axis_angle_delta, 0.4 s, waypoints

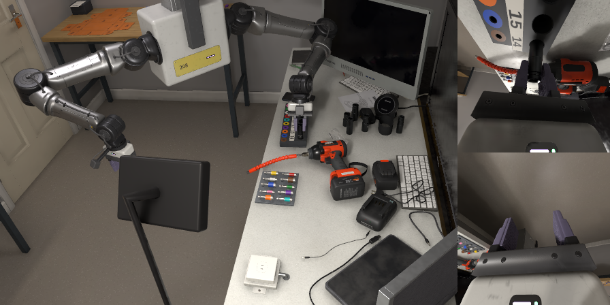R 310 -441 169, 0 0 -100, -84 -55 0, 64. L 421 248 89, 31 -27 -91, 67 74 0, 21. Base. Camera 1524 -594 1091, -71 33 -62, 50 86 -12

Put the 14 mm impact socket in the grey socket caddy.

right position: 0.0 0.0 0.0
left position: 0.1 0.0 -1.0; gripper: 0.9
base: 0.0 0.0 0.0
